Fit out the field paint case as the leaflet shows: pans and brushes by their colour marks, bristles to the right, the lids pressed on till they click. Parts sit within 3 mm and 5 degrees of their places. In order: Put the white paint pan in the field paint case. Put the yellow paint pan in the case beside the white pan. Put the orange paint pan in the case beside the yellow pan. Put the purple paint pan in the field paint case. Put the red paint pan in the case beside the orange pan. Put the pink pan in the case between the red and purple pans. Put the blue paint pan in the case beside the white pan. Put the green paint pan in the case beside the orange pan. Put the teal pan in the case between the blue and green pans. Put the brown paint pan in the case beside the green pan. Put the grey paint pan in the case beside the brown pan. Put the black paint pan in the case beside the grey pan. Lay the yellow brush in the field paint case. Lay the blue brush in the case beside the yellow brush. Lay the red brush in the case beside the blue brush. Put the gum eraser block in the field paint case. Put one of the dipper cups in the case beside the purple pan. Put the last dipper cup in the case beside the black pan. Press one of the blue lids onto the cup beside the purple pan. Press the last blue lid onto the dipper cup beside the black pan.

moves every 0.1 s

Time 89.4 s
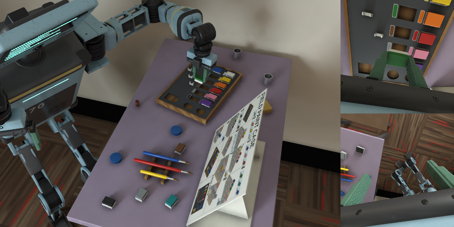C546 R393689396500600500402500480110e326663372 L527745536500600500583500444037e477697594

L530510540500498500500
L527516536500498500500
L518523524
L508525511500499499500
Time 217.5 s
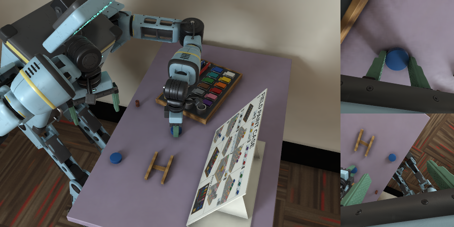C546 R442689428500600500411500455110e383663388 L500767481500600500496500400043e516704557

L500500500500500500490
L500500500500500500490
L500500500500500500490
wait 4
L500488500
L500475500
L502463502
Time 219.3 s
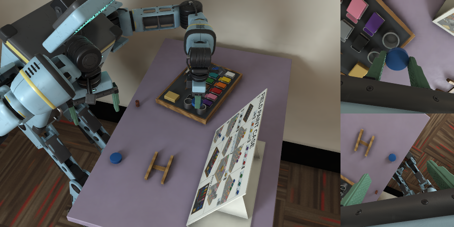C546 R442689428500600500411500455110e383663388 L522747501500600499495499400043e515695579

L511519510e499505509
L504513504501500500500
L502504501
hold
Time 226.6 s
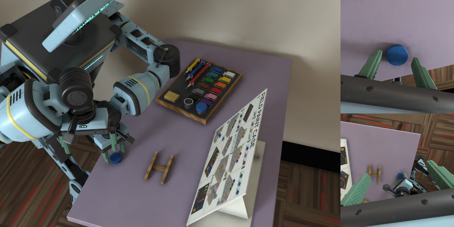C546 R443689398500600500400500492110e376667384 L444764448500600500426500433059e492702508

L500515500
L500508500
hold
hold
L500500500500500500460
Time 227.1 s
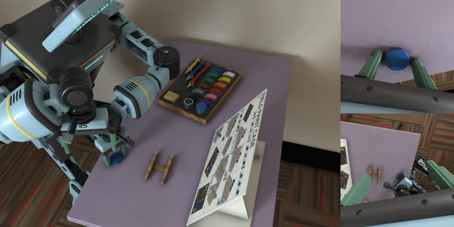C546 R443689398500600500400500492110e376667384 L444767447500600500426500433059e492704508

L500500500500500500460
L500500500500500500460
L500500500500500500460
L500500500500500500490
L500500500500500500490
L500500500500500500490
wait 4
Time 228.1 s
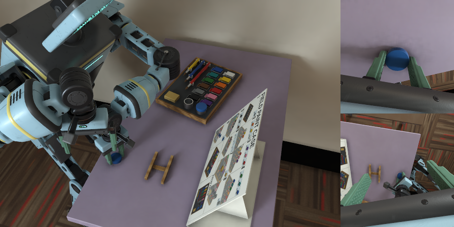C546 R443689398500600500400500492110e376667384 L444767447500600500426500433043e492704508

L500487500
L501473500500499500500
L504461503500495500500
L508457508500492500500
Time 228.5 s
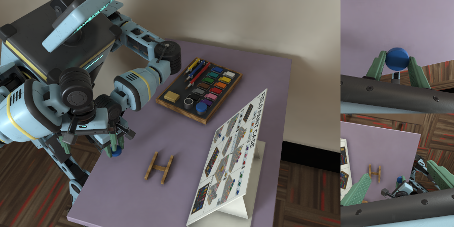C546 R443689398500600500400500492110e376667384 L445754448500600500430500429043e493698509

L518464518500490500500
L529476527501489500500e524485530
L535487533501489500500e527490537
L537494535501489500500e527494542
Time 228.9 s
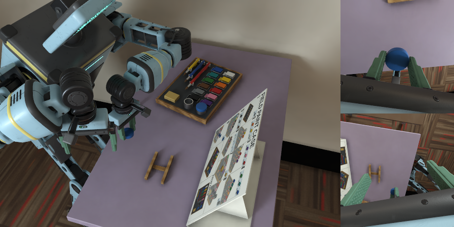C546 R443689398500600500400500492110e376668384 L458744461500600500442500419043e502691521

L537498536500489500500
L537500535500489500500
L537501535501489500500
L538500535501489500500
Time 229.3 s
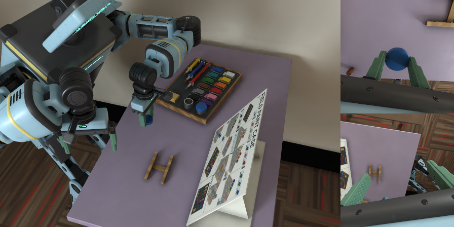C546 R443689398500600500400500492110e376668384 L474744476500600500457500410043e512692541

L537500535501489500500
L537500536501489500500
L537500535500489500500e506500549
L537500535500489500500
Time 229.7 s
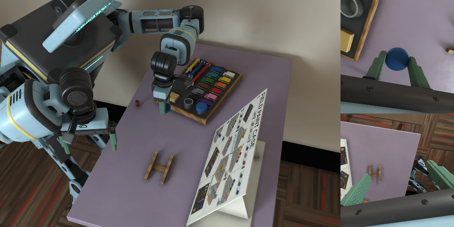C546 R443689398500600500400500492110e376668384 L491744492500600500473500404043e516693563

L537500535500489500500
L537502535501489500500
L536506534501489500500
L533510531500490500500
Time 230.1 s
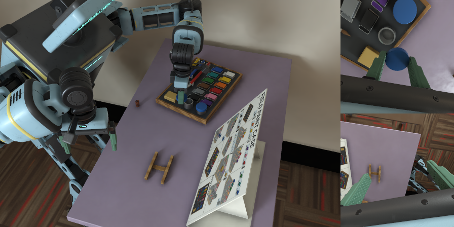C546 R443689398500600500400500492110e376668384 L507746507499600500489500401043e515695582

L524516522500492499500e495504525
L513519513500495499500e497506512
L505512505e499506504
L502504501500499500500e500503500
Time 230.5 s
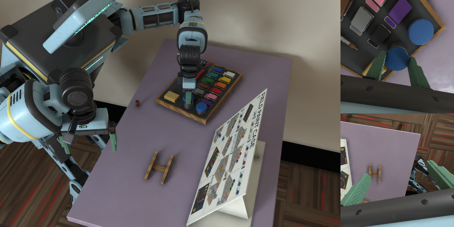C546 R443689398500600500400500492110e376668384 L512752512500600500495500400043e513698590

Le500500499
hold
hold
L499501499501500500500
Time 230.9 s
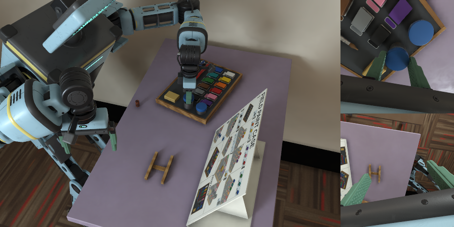C546 R443689398500600500400500492110e376668384 L513752512500600500496500400043e513698590

L499501499504500500500
L500501498508500500500
L500502498510500500500
L500502498510500500500
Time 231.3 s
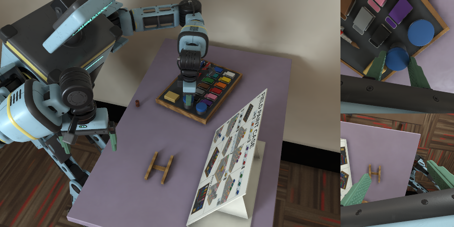C546 R443689398500600500400500492110e376668384 L512753511500599512496512401043e515697583

L500503499
L500505499502500499500
L500506500
L500504500500500500500
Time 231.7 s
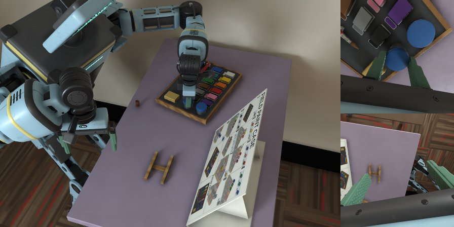C546 R443689398500600500400500492110e376668384 L512755511501599516496516401043e515698580

L500502501500502501500
L501501503500507502500
L501501503499512502500
L500502502498515502500
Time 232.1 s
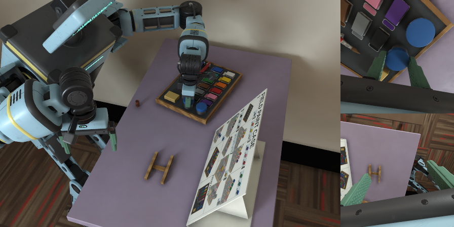C546 R443689398500600500400500492110e376668384 L513755512500599515486515402043e515698581

L499503501496516502500e498499508
L499503500494516502500
L500503500493516502500
L500504500492516502500
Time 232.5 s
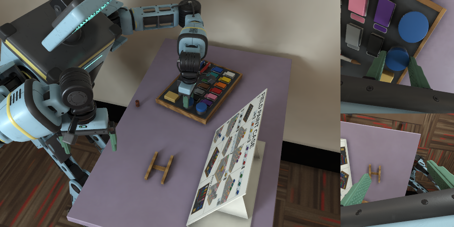C546 R443689398500600500400500492110e375667384 L512757512500600506459505409043e514699586

L500502499492513501500
hold
L500501500499502500500
hold
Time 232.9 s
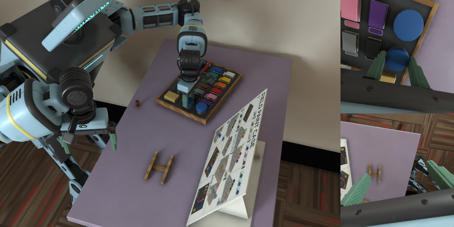C546 R443689398500600500400500492110e375667384 L513757512500600500451500413043e513700589

hold
L500502500
L500505500
L500507500
L500509500
L500510500
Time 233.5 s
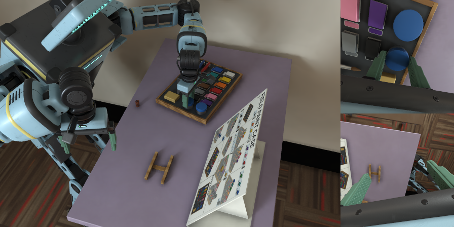C546 R443689398500600500400500492110e375667384 L513757512500600500451500413043e513700589

L500511500
hold
hold
L501503500
L500504500500500501510
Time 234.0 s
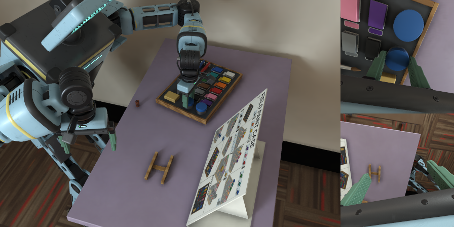C546 R443689398500600500400500492110e375667384 L513757512500600500451500413043e513700589

L500505500500499501506
hold
L500501499500500500500
hold
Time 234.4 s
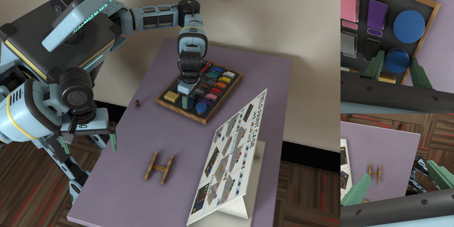C546 R443689398500600500400500492110e375667384 L513759511499600500451500413049e513701589

hold
hold
L500488501500500500526
L499475501
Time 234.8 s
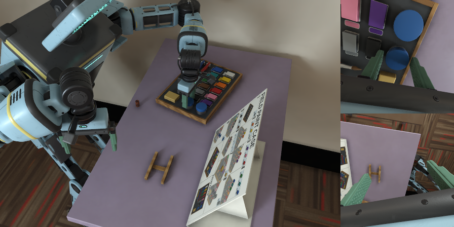C546 R443689398500600500400500492110e375667384 L513755512499600500451500413060e513700589

L493466504
L486463510
L477466516500500499500
L470473521e494485518
